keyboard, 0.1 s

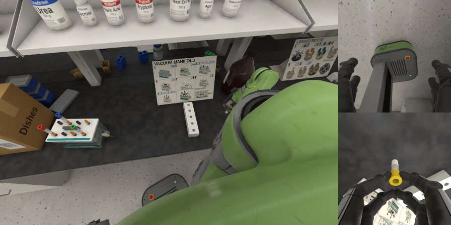R 346 627 442, -21 97 13, -52 0 -85, 10, tips 19 -11 146, 18 15 146, -18 5 146, -18 -6 146. L -416 983 -214, 28 96 7, -22 0 97, 126, tips 18 74 147, 18 -74 147, -18 -74 147, -18 74 147. Base. Head -28 58. Camera 1678, 0 85 53, 100 0 0

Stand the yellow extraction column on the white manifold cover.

R> a29 r3 w3 x10
